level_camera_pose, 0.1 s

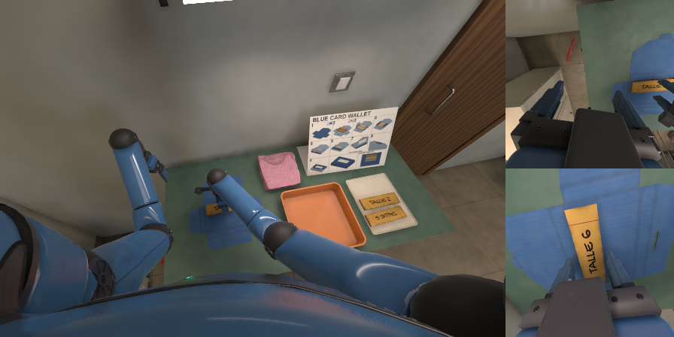R -125 850 360, 0 100 0, 22 0 -98, 58. L -396 704 410, 0 100 0, 100 0 -7, 94. Base. Camera 897, 0 84 54, 100 0 0
R469712340500600500522500402058 L401676353500600500600500493094 B500500500

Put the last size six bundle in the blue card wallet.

R469710340500600500522500402058 L401676352
